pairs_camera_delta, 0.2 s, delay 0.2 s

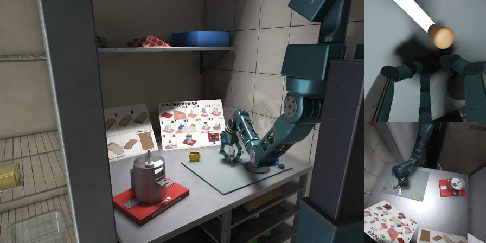R 260 199 1306, 13 97 22, 82 2 -57, 29, tips 0 -15 153, 33 19 154, -14 8 153. Base. Camera 601, -1 -96 -29

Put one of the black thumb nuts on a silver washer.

position x=-2 y=+3 z=-1 rotation rx=-0.5 ry=-0.1 rz=+0.5 grip=-23 thumb thumb_x=+0 thumb_y=+8 thumb_z=+0 index index_x=-1 index_y=-1 index_z=-1 middle middle_x=+8 middle_y=-5 middle_z=+0 | base forward=+0 left=+0 turn_left=+0.0
